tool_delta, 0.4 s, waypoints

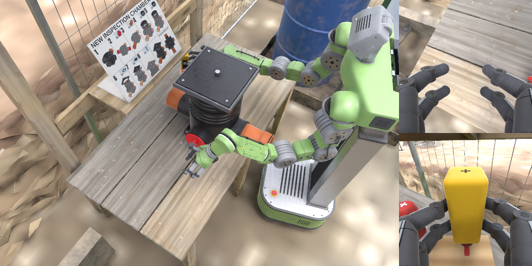R -78 1297 1350, -97 23 -3, -3 1 100, 35, tips 18 -24 146, 18 27 146, -18 26 146, -18 -24 146. L -38 1195 625, -57 82 2, 17 10 98, 45, tips 19 30 147, 18 -31 146, -18 -31 147, -18 31 147. Base. Camera 1474, 0 83 55, 100 0 0

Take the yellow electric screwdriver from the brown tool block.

R552499485501500499486t500541477i500445463m500445464r500552466 L499499500499500500501t500499500i500500501m500499500r500500500 B500500500
